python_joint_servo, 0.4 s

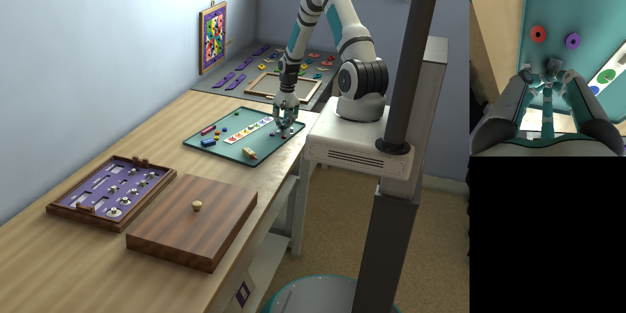R joints 51 46 106 0 28 -4, 380 -390 28, 0 0 -100, 69 -73 0, 8, tips 0 -12 146, 13 -5 147, 8 10 147, -7 9 147, -11 -4 146. Torso joints 733. Base. Camera -74 1402 866, 30 -83 -48, -93 -37 4
arm.servo_j([0.886, 0.795, 1.856, 0.005, 0.492, -0.078])
arm.gripper.move(0.008)
arm.move_thumb(0.000, -0.012, 0.146)
arm.move_index(0.013, -0.005, 0.147)
arm.move_middle(0.008, 0.010, 0.147)
arm.move_ring(-0.007, 0.009, 0.147)
arm.move_little(-0.011, -0.004, 0.146)
torso.move(0.733)
base.move(0.000, 0.000, 0.000)

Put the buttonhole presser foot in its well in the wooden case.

arm.servo_j([0.856, 0.646, 1.955, 0.004, 0.543, -0.048])
arm.gripper.move(0.000)
arm.move_thumb(0.000, -0.002, 0.140)
arm.move_index(-0.003, 0.001, 0.136)
arm.move_middle(-0.003, -0.005, 0.136)
arm.move_ring(0.004, -0.006, 0.136)
arm.move_little(0.004, 0.003, 0.136)
base.move(0.000, 0.000, -0.001)
